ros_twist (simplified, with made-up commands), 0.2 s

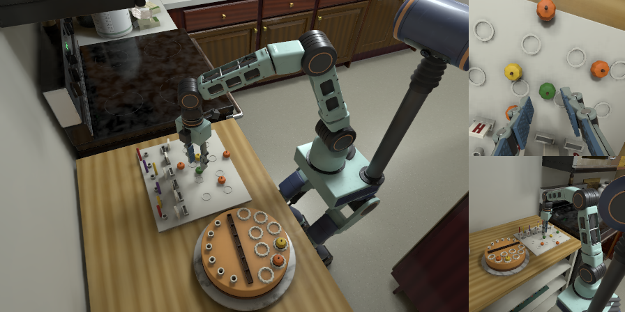R 509 -102 956, 0 1 -100, -51 86 0, 43. Base. Camera 672 581 1759, -27 -61 -75, -92 39 1

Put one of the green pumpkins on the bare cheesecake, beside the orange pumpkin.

twist: {linear: {x: -0.006, y: 0.003, z: -0.034}, angular: {x: 0.00, y: 0.00, z: 0.00}}
gripper: {position: 0.039}
cmd_vel: {linear: {x: 0.000, y: 0.000}, angular: {z: 0.00}}
